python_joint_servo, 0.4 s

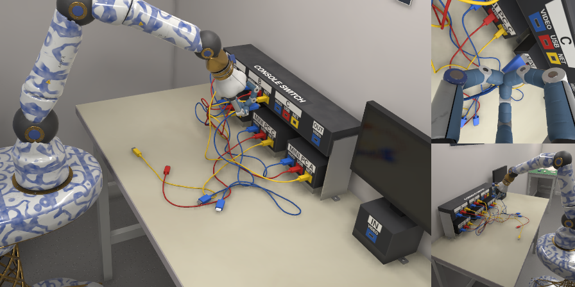R joints 17 16 0 99 16 33 39, 616 -129 199, 56 -1 -83, 33 -92 23, 0, tips 0 -6 133, 7 4 130, -6 7 133. Torso joints 497. Base. Camera -131 -1223 909, 43 72 -53, 88 -47 7
arm.servo_j([0.290, 0.275, -0.005, 1.730, 0.276, 0.582, 0.681])
arm.gripper.move(0.000)
arm.move_thumb(0.000, -0.006, 0.133)
arm.move_index(0.007, 0.004, 0.130)
arm.move_middle(-0.006, 0.007, 0.133)
torso.move(0.497)
base.move(0.000, 0.000, 0.000)

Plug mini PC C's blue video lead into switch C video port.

arm.servo_j([0.233, 0.408, -0.014, 1.601, 0.249, 0.564, 0.747])
arm.move_thumb(0.000, 0.002, 0.127)
arm.move_index(0.002, 0.001, 0.126)
arm.move_middle(0.004, -0.002, 0.124)
